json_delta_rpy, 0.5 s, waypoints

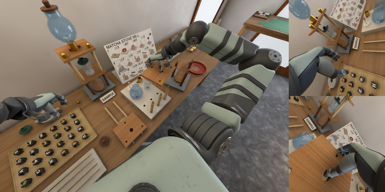R 458 -318 239, 1 1 -100, 92 38 1, 68, tips 12 -1 105, 17 81 107, 3 78 105, -10 78 102. L 443 168 260, -1 0 -100, -92 39 0, 40, tips 13 -13 104, 20 -66 105, 5 -66 105, -9 -34 56. Base. Head -32 57. Camera 113 -38 629, 46 -28 -84, -52 -85 0

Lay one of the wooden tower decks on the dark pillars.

{"right": {"position": {"x": 13.2, "y": -195.5, "z": 10.7}, "rotation": {"roll": -0.2, "pitch": 0.2, "yaw": 4.6}, "grip": 0.66, "thumb": {"thumb_x": -1.4, "thumb_y": 16.1, "thumb_z": 1.0}, "index": {"index_x": -0.2, "index_y": -3.6, "index_z": 0.9}, "middle": {"middle_x": 0.3, "middle_y": -7.4, "middle_z": -0.3}, "ring": {"ring_x": 0.0, "ring_y": -4.5, "ring_z": 0.8}}, "left": {"position": {"x": 0.1, "y": 0.0, "z": 0.0}, "grip": 0.51, "thumb": {"thumb_x": 0.1, "thumb_y": -0.7, "thumb_z": -0.1}, "index": {"index_x": 0.0, "index_y": -0.1, "index_z": 0.0}, "middle": {"middle_x": -0.1, "middle_y": -0.2, "middle_z": 0.0}, "ring": {"ring_x": 0.5, "ring_y": 0.0, "ring_z": -0.3}}, "base": {"forward": 0.0, "left": -0.1, "turn_left": 0.0}, "head": {"pan": 0.2, "tilt": 0.0}}
